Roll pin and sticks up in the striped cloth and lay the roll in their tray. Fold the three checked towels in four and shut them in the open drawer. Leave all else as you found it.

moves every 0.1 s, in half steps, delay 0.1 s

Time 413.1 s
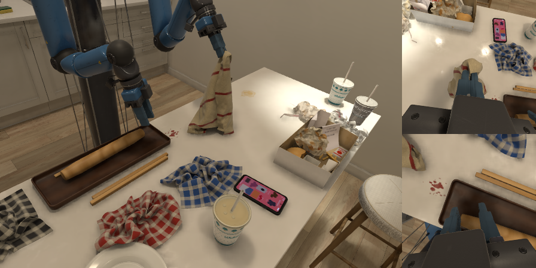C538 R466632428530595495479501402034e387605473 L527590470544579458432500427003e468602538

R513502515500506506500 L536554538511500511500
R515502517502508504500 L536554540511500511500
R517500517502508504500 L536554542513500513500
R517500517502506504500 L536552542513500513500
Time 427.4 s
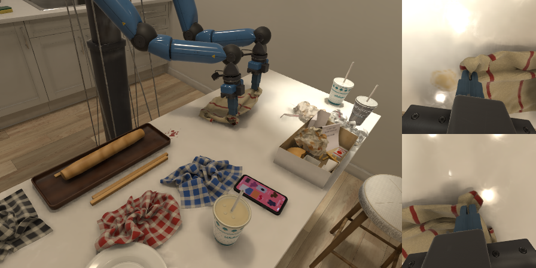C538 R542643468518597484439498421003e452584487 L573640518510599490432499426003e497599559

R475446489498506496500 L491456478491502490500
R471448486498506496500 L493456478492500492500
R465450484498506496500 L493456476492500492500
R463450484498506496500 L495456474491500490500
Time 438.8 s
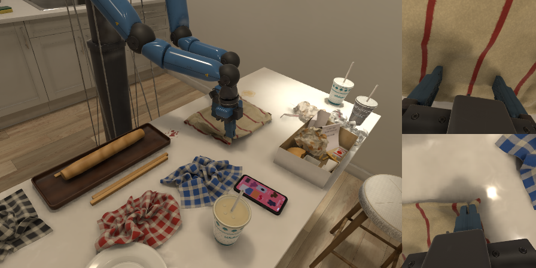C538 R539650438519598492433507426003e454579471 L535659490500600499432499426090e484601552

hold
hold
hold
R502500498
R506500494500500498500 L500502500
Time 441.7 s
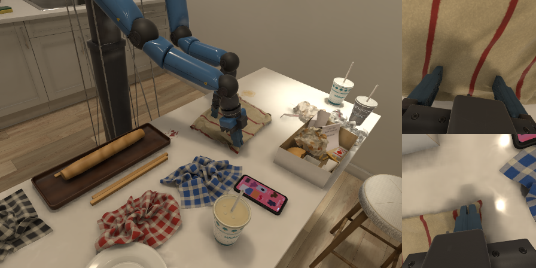C538 R545654431531594490436513425003e456576468 L535659490500600500433500426090e484601552

R473510523502500508514
R477512517500502508513
R482508509498502504538
R486506501
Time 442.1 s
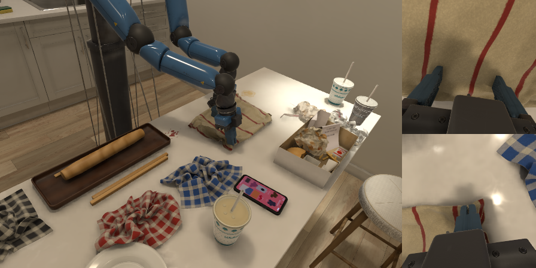C538 R540656435526596490434510425007e453579470 L535659490500600499432500426090e484601552

R486504497500500502500
R486502493
R485500489
R485500487
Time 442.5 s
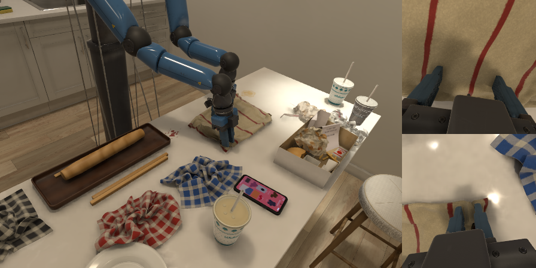C538 R537657434525596489434509426035e450583470 L535659490500600499432500426090e484601552

R483496487
R481480487
R481466489
R484468497500500502500
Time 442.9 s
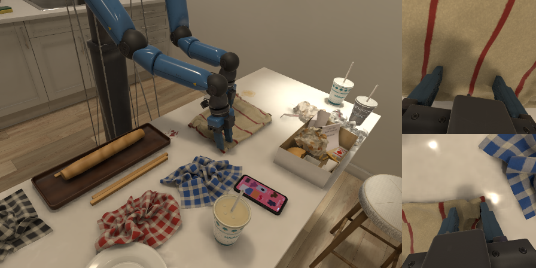C538 R533654431525596489434509426041e445586470 L535659490500600499432500426090e484601552

R486474507500500504500
R489482521500500504500
R492486531500502506500
R492490540500502506500
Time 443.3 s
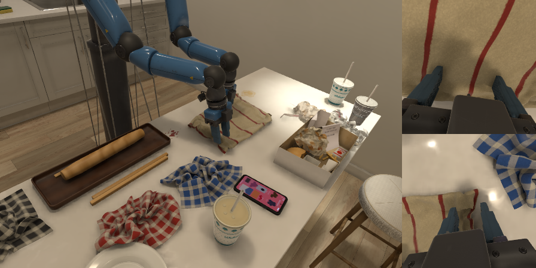C538 R530649434523597489434508426041e443588473 L535659490500600499432500426090e484601552

R495492546500500504500
R496496544500500504500
R498498536
R499500520502500502500
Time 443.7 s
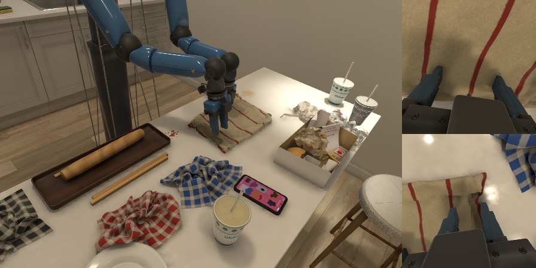C538 R529647443520597489433505426041e442590477 L535659490500600499432500426090e484601552

hold
hold
R502500500
hold
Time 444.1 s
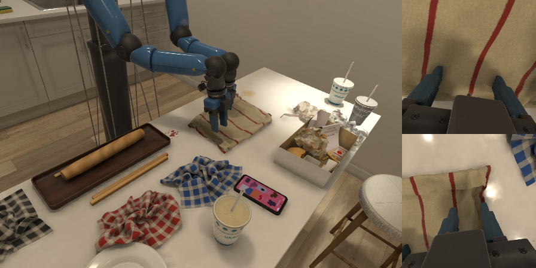C538 R529647445519598490433506426041e442590477 L535659490500600499432500426090e484601552

L492504508
L485504515
L481504517
L481504517
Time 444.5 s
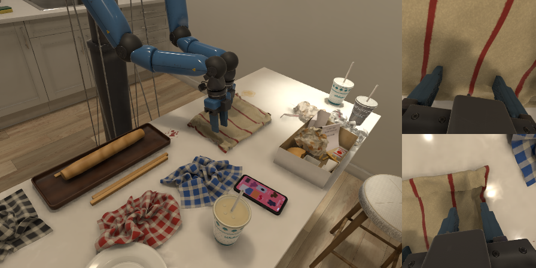C538 R529647445519598490433506426041e442590477 L534659492500600499432500426090e483602554

L481504517
L481504517
L481504517
L481504517
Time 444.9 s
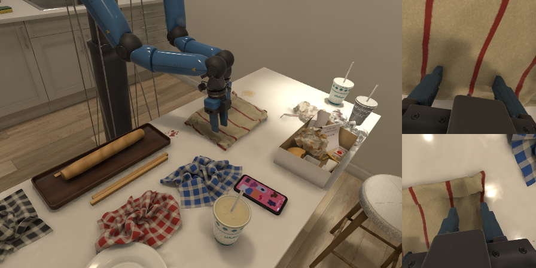C538 R529647445519598490433506426041e442590477 L529659495501600499432500426090e479604558

L481504517
L483504517
L489504511
hold
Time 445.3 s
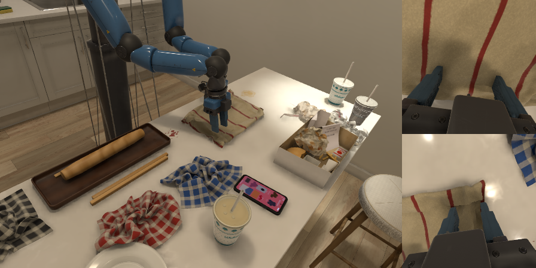C538 R529647445519598490433506426041e442590477 L526659498501600499432500426090e476604561

hold
hold
R498500498498494502500
R496498498494486502500
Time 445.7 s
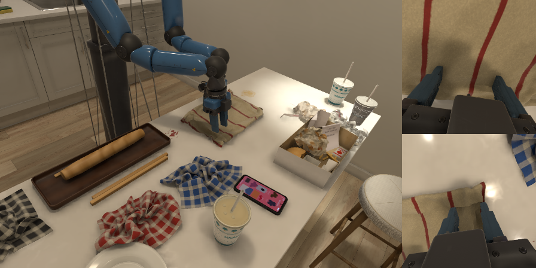C538 R529647445519598490434505425041e442590477 L526659499500600499432500426090e476604561

R494498498492478502500
R492500500490472503500
R492500498488468503500
R494500498488468505500 L498506502
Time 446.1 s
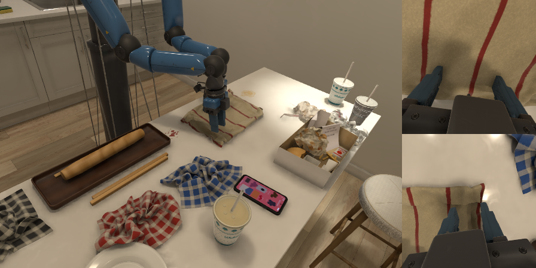C538 R527647445519597486451498413041e440592478 L526659499500600499432500426090e476604561

R496500500490470505500
R496500500490470505500
R496500500488468503500 L498504502
R496498500488468503500
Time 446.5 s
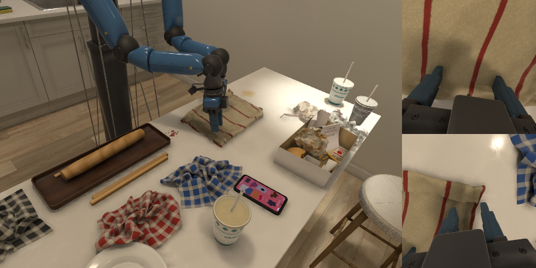C538 R526647444520596483473489404041e438593479 L526659499500600499432500426090e476604562

R496500502490470505500
R498500502490470505500
R498500502488468505500
R498498502488468503500 L498506502
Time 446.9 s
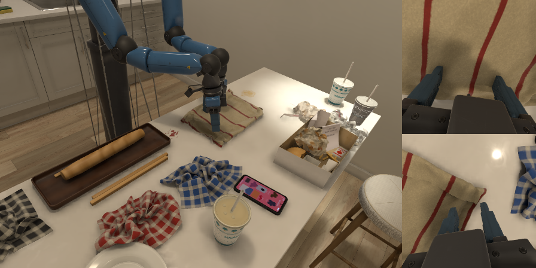C538 R525647445521596480497480402041e437594480 L526659499500600499432500426090e476604562

R498500502490472503500
R498500502492474504500
R500502502492474504500 L498504502
R502504502490476505500 L498504502500500502500
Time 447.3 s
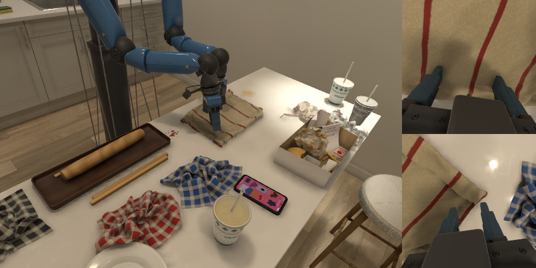C538 R525647445523595479518474405041e435595481 L526659499500600499432500426090e476604562

R502506504490476505500
R502506506492476504500
R504508508492476504500
R507510510492476502500
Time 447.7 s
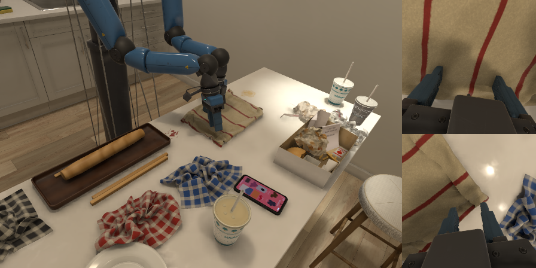C538 R526648446524594477534469411041e435595482 L526659499500600500432500426090e476604561

R507510510492478502500
R507512510492478504500
R509512510492476504500
R509512510492476504500
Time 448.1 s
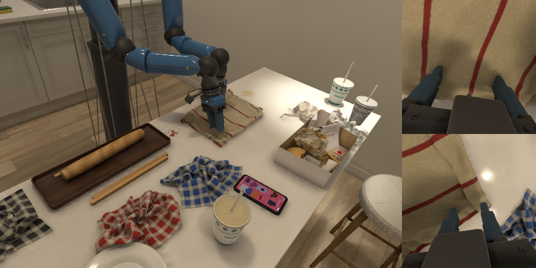C538 R527651449526593475552465422041e435595483 L526659499500600500432500426090e476604561

R509512512492476504500
R509514512492478504500
R509512510494482502500
R506508508496486502500
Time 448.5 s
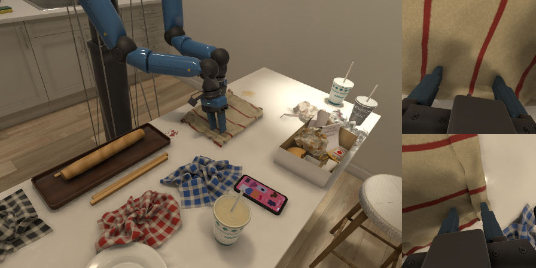C538 R529654451527593475565463434041e436595484 L526659499500600500432500426090e476604561

hold
R502500500
hold
hold
R504502498500500500510
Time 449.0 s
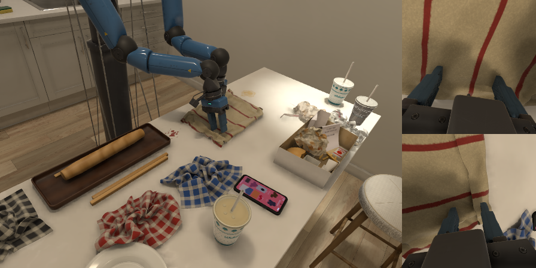C538 R530655451527593475568463436041e436595484 L526659499500600500432500426090e476604561

R508504496
R512506493
R515508489500500500520
R517504487
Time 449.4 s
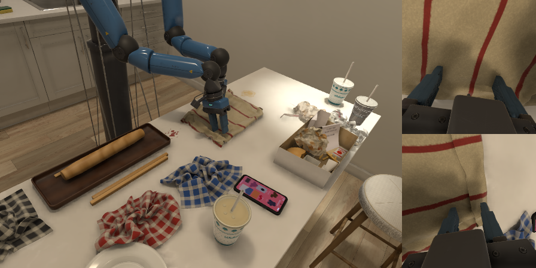C538 R532656450527593475568463437046e439593483 L526659499500600500432500426090e476604561

R515500487498500498500
R515502487
R515502485
R517502483 L500506500
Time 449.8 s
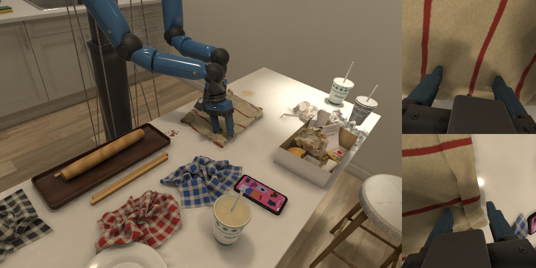C538 R535656448528592474567462437061e442591482 L526659499500600499432500426090e476604561

R517502483498500498500
R517502483
R517502483 L500504500
R519502481498500498500
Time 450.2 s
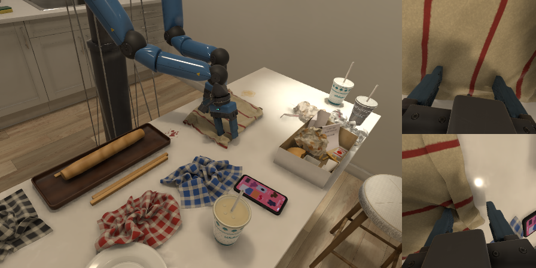C538 R539656444528592474567461437061e447587480 L526659499500600500432500426090e476604561

R519502481
R519500481
R517500481498498498500
R515500485
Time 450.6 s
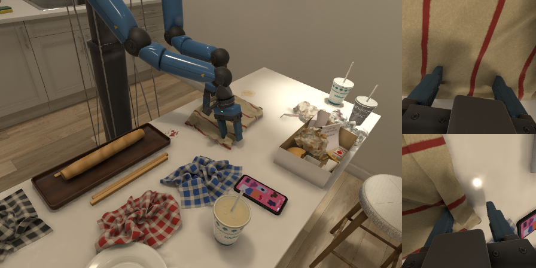C538 R543655440529592473567460437061e451583477 L526659499500600500433500426090e476604561

R512498491498500498500
R506500496
R502500498
hold
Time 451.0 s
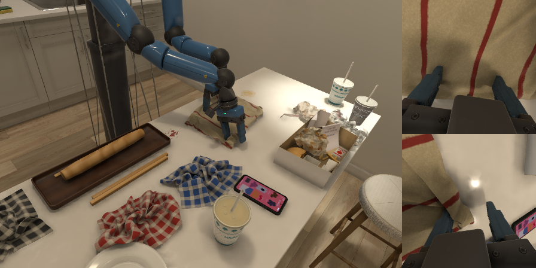C538 R544655438530591472567459438061e453582477 L526659499500600500432500426090e476604561

hold
R504500498 L498506502
R508500494500500498500 L496506504
R511500489498500496500 L494506506
R513498487496500496500 L492506508
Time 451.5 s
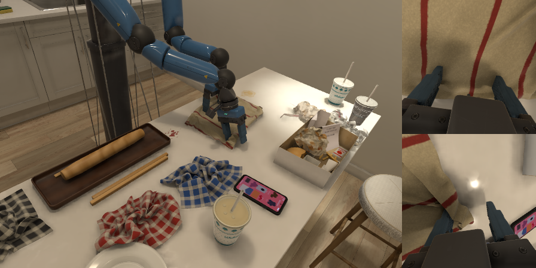C538 R546655437531591472566458438061e454581476 L525659499500600499432500426090e476604562

R515500487 L491506511
R515500485498500496500 L491506511
R515500485496500496500 L490508509
R515500487496500496500 L490508509
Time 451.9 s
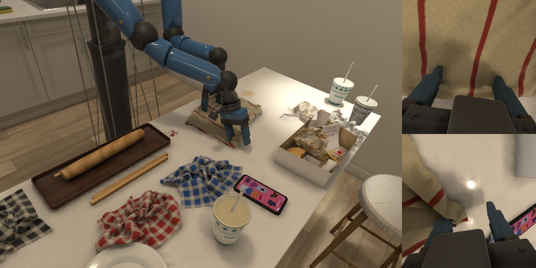C538 R549655434533589470565455439061e457577474 L524659500501600499432500426090e475605564

R517500487496500496500 L490508509
R515500485496500496500 L491508511
R517500483496500496500 L491508511
R515500485498500496500 L490510509
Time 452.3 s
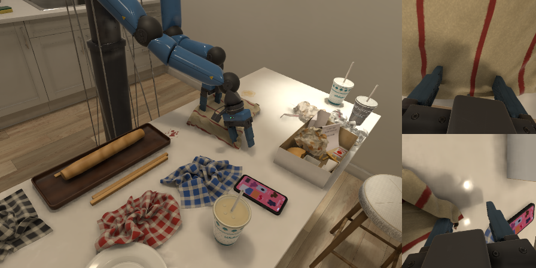C538 R552655431535588467564452440061e462571472 L522659502501600499432500426090e473605565

R513502489498500496500 L492510508
R510502491 L492510508
hold
hold
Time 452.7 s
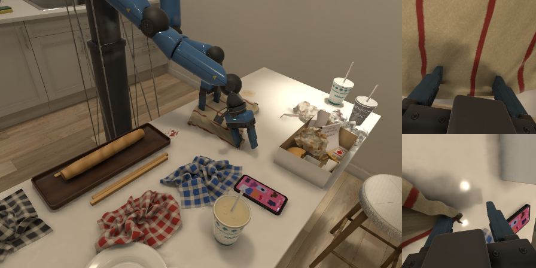C538 R554655429537587466563450441060e466564470 L521659503501600499432500426090e472605566

hold
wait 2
L494510506
L491510511
L487510515
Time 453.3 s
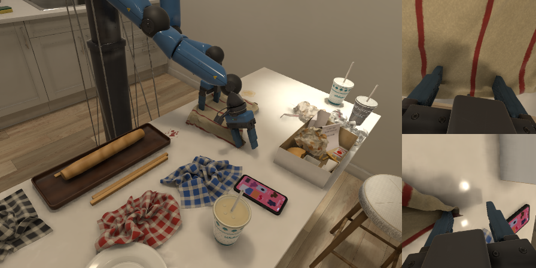C538 R554655429537587466563450441060e466564470 L521659503501600499432500426090e472605567

L483512517
L481512517
L481512517
L485514517
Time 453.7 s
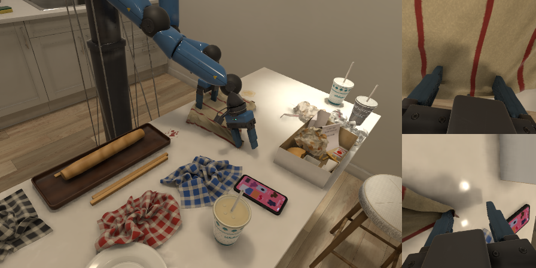C538 R554655429537587466563450441061e467564470 L518659506501600499432500426090e469605570

L487514515
hold
hold
hold
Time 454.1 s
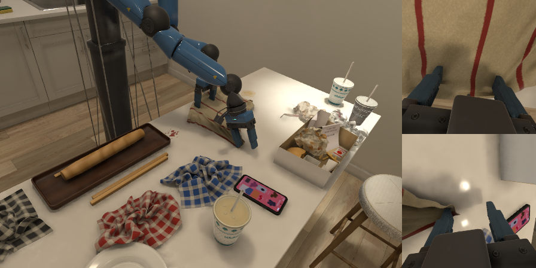C538 R554655429537587467563450441061e467564470 L517659507501600499432500426090e468606571

hold
R502488498
R500474500
R496464504
R494456506500502500500
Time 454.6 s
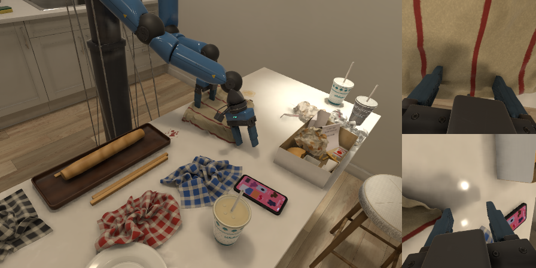C538 R554650430537587466563450441061e460574473 L516659507501600499432500426090e468606571

R487458511506510500500
R479464515510514501500
R469470516512516503500
R461474518514518503500
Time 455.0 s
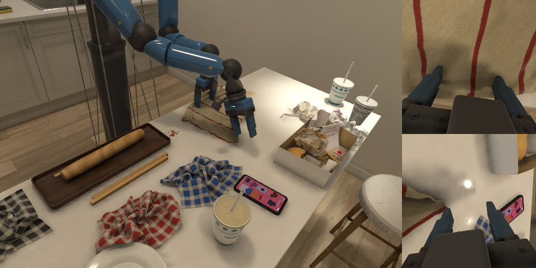C538 R549641432533589469558455432061e454581475 L516659507501600499432500427090e468606571

R449480523514518501500
R443484525512516501500
R451490523510514501500
R465496516508510502500
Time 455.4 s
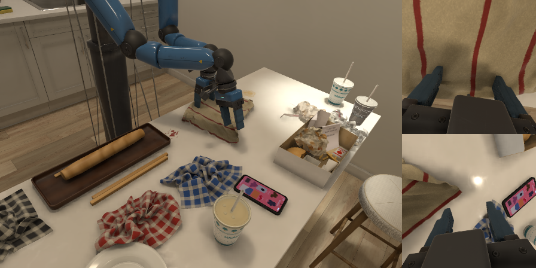C538 R538637437529592473549462422061e445588478 L516659507501600499432500426090e468606571

R480502509
R494502502
hold
hold
hold
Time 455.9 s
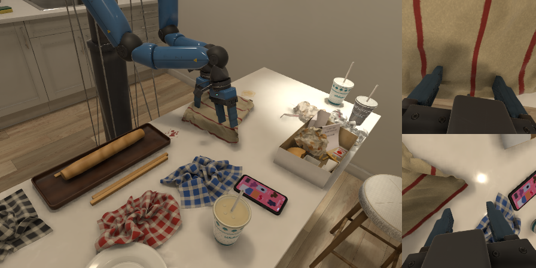C538 R535637439528593475548463420061e443590478 L516659507501600499432500426090e468606571

hold
R504500500
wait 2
R502502500
hold
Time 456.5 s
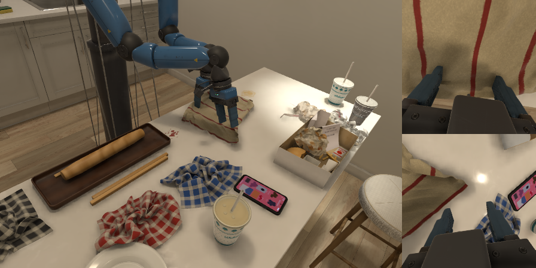C538 R535637439528593475548464420061e443590478 L516659507501600499432500426090e468606571

R500500500500502500500 L498510504
R490500501502506502500 L502498506500504500500
R478500503506510502500 L509480510498510500500
R466500506510516501500 L519458509496514498500
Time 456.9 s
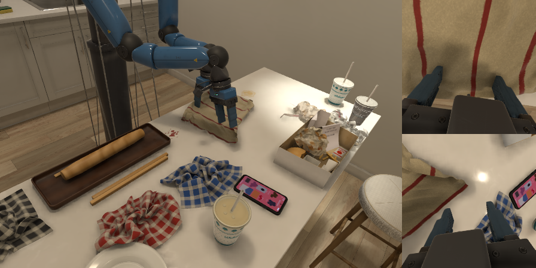C538 R533637439526593475545466417061e442591478 L517658508501600499430500429090e468606572

R458498508512520501529 L525446509498518496470
R459500516512524501500 L531454510498522496500
R465502522510526501500 L537468510498526496500
R471504528510526503500 L545476510500530494500
